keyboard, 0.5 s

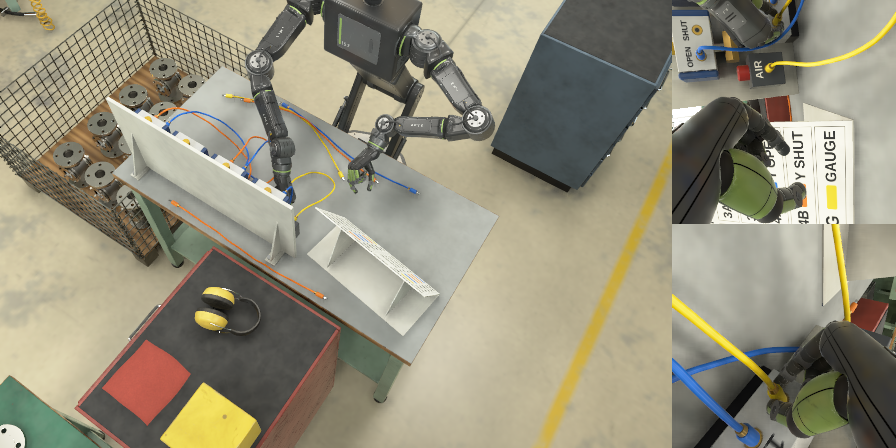R -163 1691 975, -61 68 -40, 75 34 -57, 3, tips 13 33 124, 16 58 126, 7 44 65, -10 42 57, -22 41 52. L 139 1618 1017, 15 67 -73, 98 0 21, 18, tips 15 -24 124, 15 -70 125, 7 -44 74, -10 -40 66, -21 -39 60. Base. Camera 2550, 3 88 48, 100 -3 0

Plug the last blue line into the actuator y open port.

R> d13 r23 w25 i1 q4 l1 z16 thumb 0 -9 1 index -2 15 0 middle -1 1 4 ring 0 -1 7 little 0 0 3 L> d21 f13 w7 q6
